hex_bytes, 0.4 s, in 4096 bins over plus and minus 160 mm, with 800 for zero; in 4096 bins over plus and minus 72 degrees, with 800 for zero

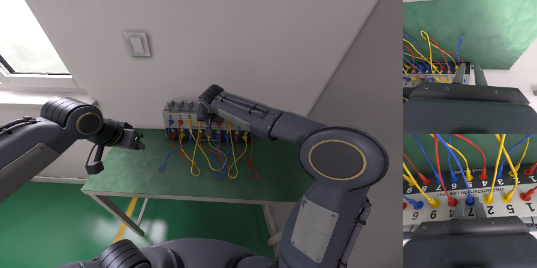R 40 381 517, 3 83 56, -100 0 5, 22. L -220 340 322, 10 87 49, -98 0 19, 22. Base. Camera 1334, 0 66 75, 100 0 0

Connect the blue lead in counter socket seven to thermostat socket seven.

A197484E9800800800CDB800800800800800800CDB800800800
